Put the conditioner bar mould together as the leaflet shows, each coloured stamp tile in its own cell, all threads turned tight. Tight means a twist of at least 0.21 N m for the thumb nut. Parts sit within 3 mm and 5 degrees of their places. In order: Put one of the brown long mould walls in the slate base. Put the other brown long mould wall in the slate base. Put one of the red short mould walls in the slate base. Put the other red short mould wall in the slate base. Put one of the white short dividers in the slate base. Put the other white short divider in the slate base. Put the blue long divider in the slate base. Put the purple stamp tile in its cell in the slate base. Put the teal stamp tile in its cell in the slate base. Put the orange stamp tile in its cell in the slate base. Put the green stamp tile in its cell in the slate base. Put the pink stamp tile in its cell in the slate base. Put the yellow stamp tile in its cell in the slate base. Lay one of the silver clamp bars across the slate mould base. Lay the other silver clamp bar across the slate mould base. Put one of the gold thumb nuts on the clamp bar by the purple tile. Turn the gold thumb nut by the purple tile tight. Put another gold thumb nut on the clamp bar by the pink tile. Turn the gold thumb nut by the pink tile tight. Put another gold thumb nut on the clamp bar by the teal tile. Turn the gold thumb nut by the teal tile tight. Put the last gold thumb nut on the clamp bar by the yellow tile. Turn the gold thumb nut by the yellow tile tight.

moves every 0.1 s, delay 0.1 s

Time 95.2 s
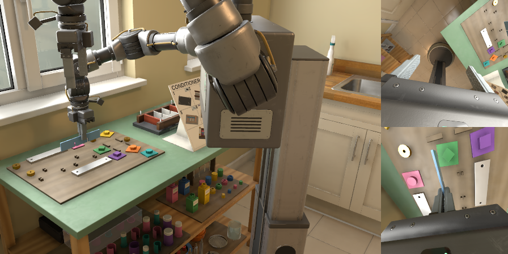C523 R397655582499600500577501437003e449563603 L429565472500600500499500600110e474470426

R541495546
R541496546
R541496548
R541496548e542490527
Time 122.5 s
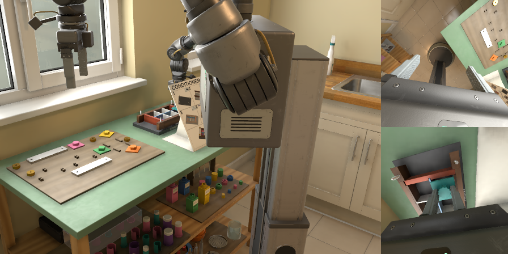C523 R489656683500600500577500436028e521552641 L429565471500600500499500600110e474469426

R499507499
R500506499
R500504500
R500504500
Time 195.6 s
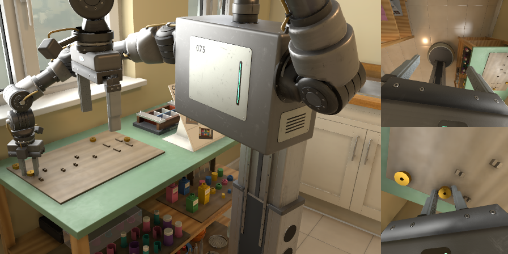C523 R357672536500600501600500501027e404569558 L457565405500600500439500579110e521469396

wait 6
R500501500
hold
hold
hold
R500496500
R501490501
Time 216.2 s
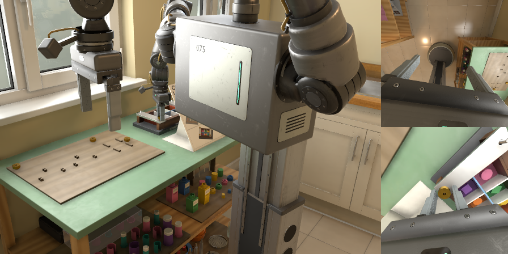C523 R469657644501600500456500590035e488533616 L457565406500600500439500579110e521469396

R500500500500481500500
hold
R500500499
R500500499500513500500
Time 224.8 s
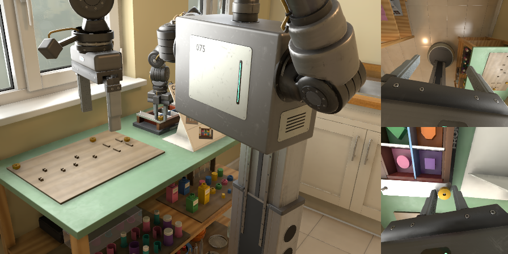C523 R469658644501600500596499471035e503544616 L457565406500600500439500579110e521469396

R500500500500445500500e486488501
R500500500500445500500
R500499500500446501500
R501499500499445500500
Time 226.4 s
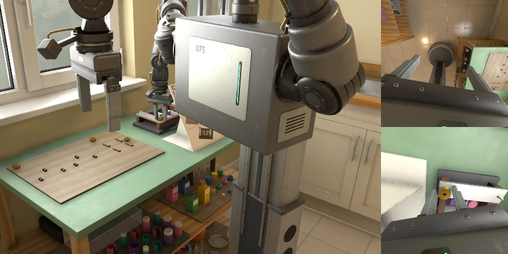C523 R469658644500600500405500532027e484532616 L457565405500600500439500579110e521469396

hold
R501499500500500500492
R501499500500513500500
R501499500500535500500
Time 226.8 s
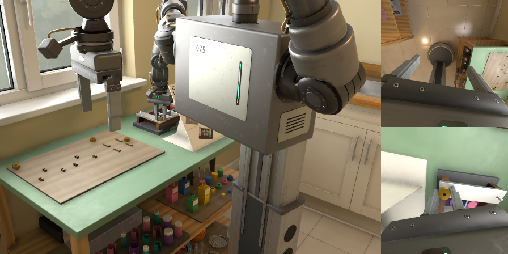C523 R469658644500600500405500531026e484532616 L457565406500600500439500579110e521469396

R501499500500550500500
R501499500500554500500e523510501
R501499500500555500500
R501499500500555500500
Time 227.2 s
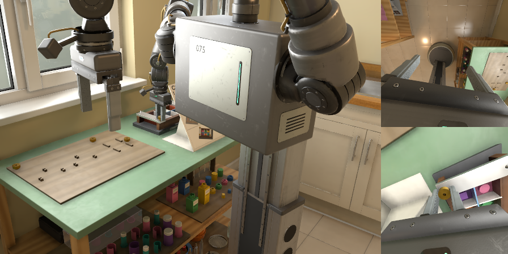C523 R469658644501600500444500583026e491535617 L457565406500600500439500579110e521469396

R501499500501555500500
R501499500501554500500
R501500500501555501500e521515498
R501500500501554501500
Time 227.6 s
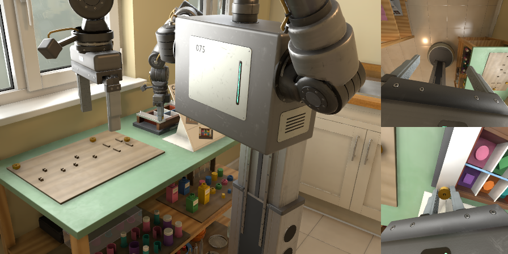C523 R469658644501600500525500597026e498540617 L457565406500600500439500579110e521469396

R501500500500555500500
R501500500500555500500e515518499
R501500500500556500500
R501500500500556500500
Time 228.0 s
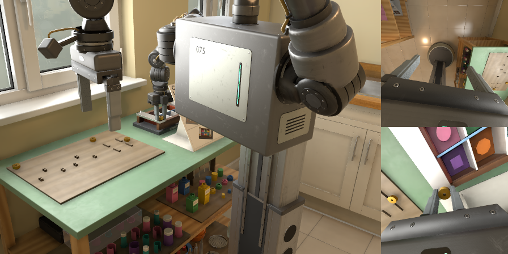C523 R469658644500600500588500547026e506547616 L457565406500600500439500579110e521469396

R501500500501555500500
R501500500501555500500e507512498
R501500500500555500500e503508499
R501500500500554500500e502504499
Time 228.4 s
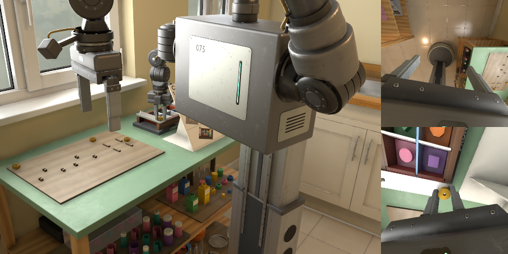C523 R469658644500600500594500465026e510553615 L457565406500600500439500579110e521469396

R501500500500554500500e499498500
R501500500500555500500e499497500
R501500500500543500500e499496500
R501500500500520500500
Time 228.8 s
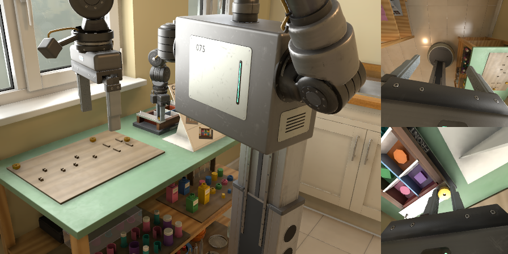C523 R469658644500600500537500407026e510554615 L457565405500600500439500579110e521469396

hold
hold
R501500500500499500510
R501500500500499500509
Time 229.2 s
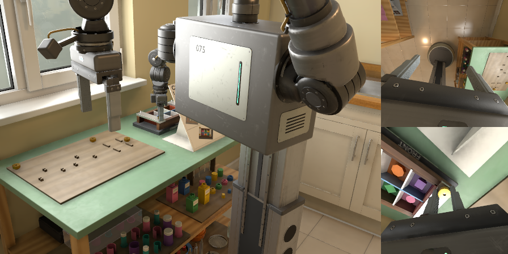C523 R469658644500600500520500402026e510554615 L457565405500600500439500579110e521469396

hold
hold
R499499500500496500500
R499499500500477500500
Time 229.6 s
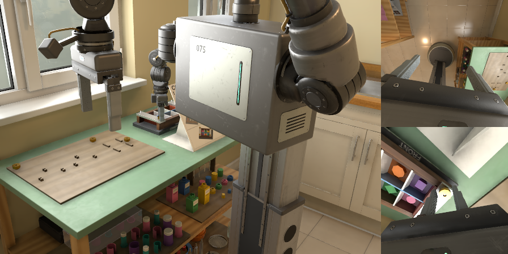C523 R469658644500600500521500402035e510553615 L457565406500600500439500579110e521469396

R500500499500456500500
R500500499500446500500
R500500500500445500500
R500499500500445500500
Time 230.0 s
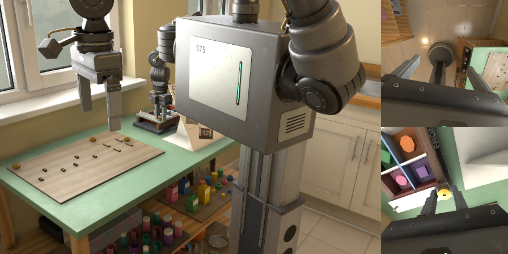C523 R469658644501600500576499435035e507548616 L457565406500600500439500579110e521469396

R500499500500446500500
R500500500500446500500
R500500500500446500500
R500499500500445500500
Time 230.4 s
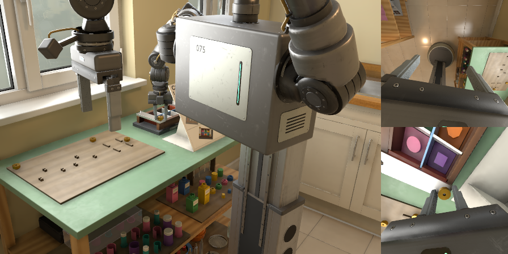C523 R469658644501600500599499513035e499541617 L457565406500600500439500579110e521469396

R500499500500445501500e487488500
R501500499499445500500
R501500500500446500500
R500500500500445500500e488495500
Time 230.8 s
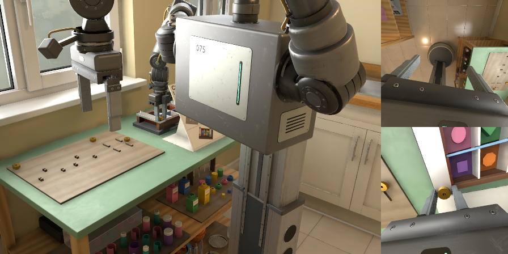C523 R469658644501600500556500583035e492535617 L457565405500600500439500579110e521469396

R500500500500445500500e494498500
R500499500500446500500e498499500
R500499500500446500500e501500500
R501500500499446500500e502501500
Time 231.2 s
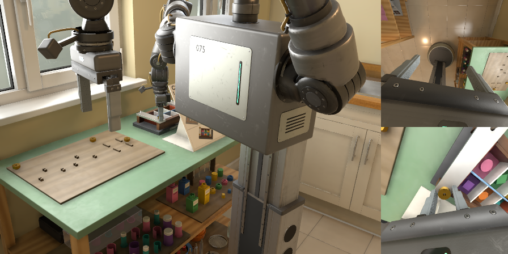C523 R469658644501600501476500597035e488534616 L457565406500600500439500579110e521469396

R500500500499445500500
R500500500500445500500e486494499
R500500499500449500485e490495499
R500500499500468500500
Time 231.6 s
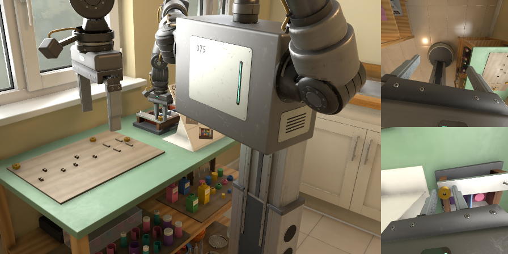C523 R469658644500600500413500548035e485533616 L457565406500600500439500579110e521469396

hold
R500499500500499500500
hold
hold
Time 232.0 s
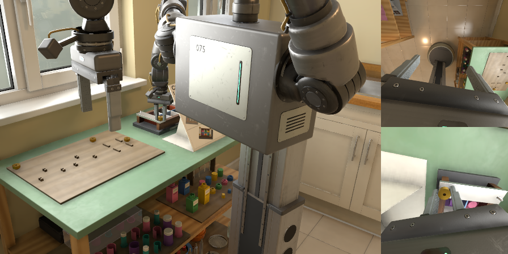C523 R469658644500600500405500531026e483532616 L457565406500600500439500579110e521469396

R501499500500504500492
R501500500500523500500e513505501
R501500500500543500500
R501500500500552500500
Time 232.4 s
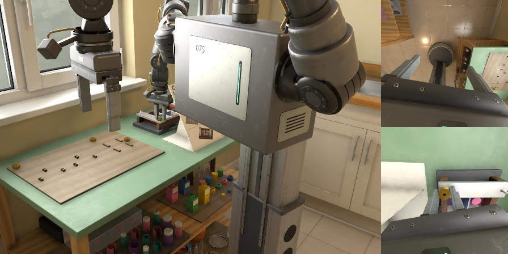C523 R469658644501600500415500553026e486533616 L457565405500600500439500579110e521469396

R501500500500553501500
R501500500500554501500
R501500500500554500500e520514500
R501500500500553500500
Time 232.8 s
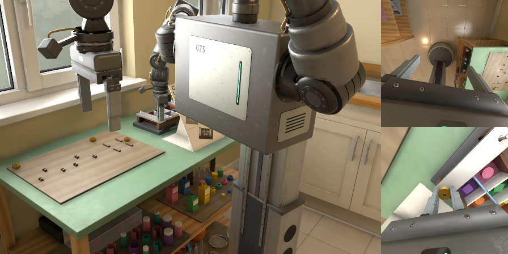C523 R469658644500600500480500598026e494536617 L457565406500600500439500579110e521469396

R501500500501553500500
R501500500501553500500
R501500500500553500500e517517498
R501500500500553500500
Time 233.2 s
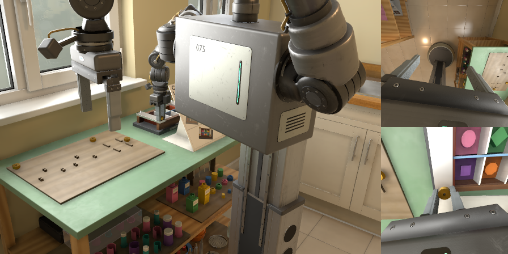C523 R469658644500600500558500582026e501542617 L457565406500600500439500579110e521469396

R501500500501553500500
R501500500501553500500
R501500500500554500500
R501500500500553500500
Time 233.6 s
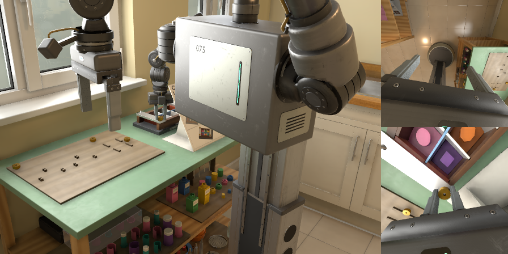C523 R469658644500600500599500514026e508549616 L457565406500600500439500579110e521469396

R501500500500553500500e506511498
R501500500501554500500e504508499
R501500500500551500500e502503499
R501500500500533500500
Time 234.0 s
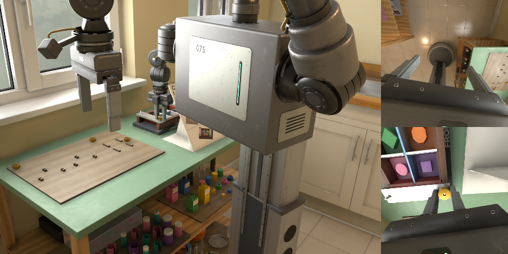C523 R469658644500600500579500439027e511554615 L457565406500600500439500579110e521469396

hold
hold
hold
R500500499500501500510
hold
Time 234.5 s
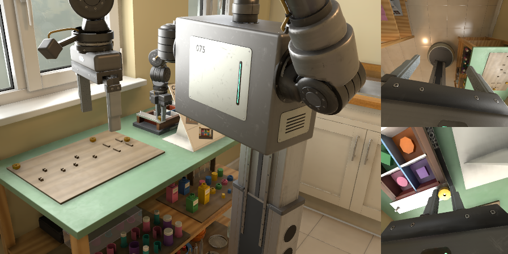C523 R469658644500600500567500425026e511555615 L457565406500600500439500579110e521469396

hold
hold
R500497500
R500492500e498487501
